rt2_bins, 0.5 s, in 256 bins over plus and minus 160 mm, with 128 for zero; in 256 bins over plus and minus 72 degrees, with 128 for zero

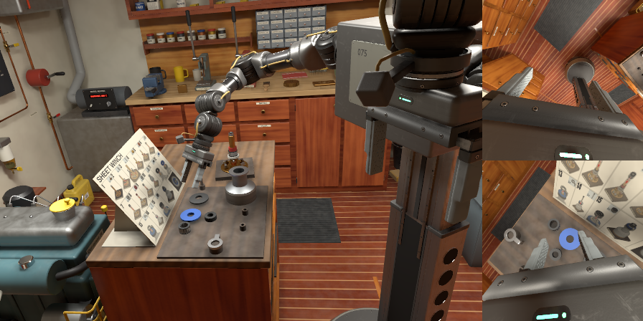R 558 -406 159, 51 19 -84, 36 -93 0, 58. L 466 428 543, 0 0 -100, 0 -100 0, 110. Base. Camera 772 694 771, -31 -84 -44, -92 39 -9

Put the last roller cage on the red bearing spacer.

0 166 168 70 128 128 133 120 128 128 128 128 128 128 0 128 128 128
